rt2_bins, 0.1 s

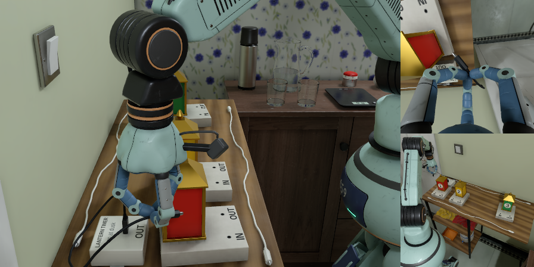R 500 323 139, 1 -1 -100, 59 80 0, 2, tips 0 -8 133, 11 7 134, -5 3 134. Base. Camera 449 837 493, -3 -92 -40, -100 3 1

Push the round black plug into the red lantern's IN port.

0 117 123 126 125 112 105 255 128 129 128 128 128 128 128 128 128 128 128 128
